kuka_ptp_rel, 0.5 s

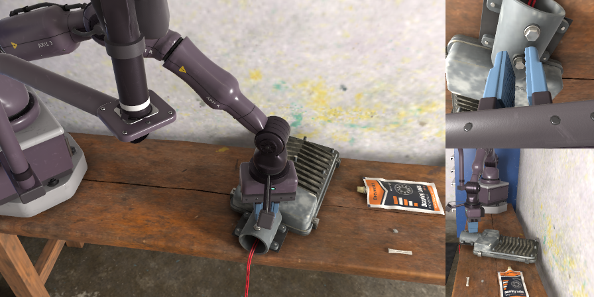R joints 53 64 -3 62 4 53 -113, 310 -441 80, 0 0 -100, -83 56 0, 15. Camera -66 -794 695, 46 58 -67, 79 -61 0

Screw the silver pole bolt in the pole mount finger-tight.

PTP_REL {A1 2.14, A2 0.05, A3 4.06, A4 -0.12, A5 -4.62, A6 0.06, A7 -23.38}
GRIP(7.1)
